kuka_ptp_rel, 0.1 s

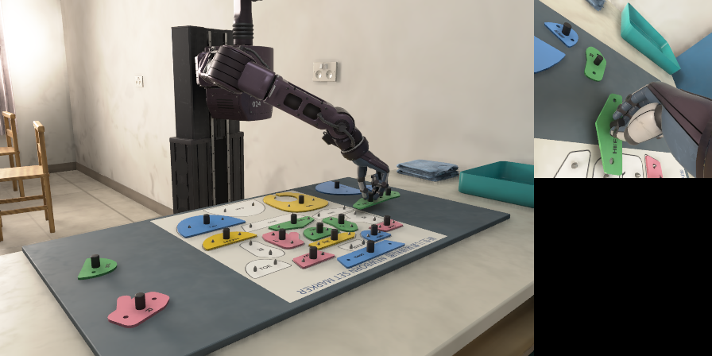R joints 93 44 -119 89 103 -27 -15, 552 -136 49, 0 0 -100, 63 78 0, 8, tips 13 28 105, 20 49 105, 6 48 106, -8 34 52, -18 34 46. Torso joints 635. Base. Camera 961 -1118 333, -58 79 -23, 81 59 0

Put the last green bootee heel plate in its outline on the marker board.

PTP_REL {A1 1.44, A2 2.21, A3 -0.48, A4 2.44, A5 -1.00, A6 -0.46, A7 1.16}
GRIP(0.0)
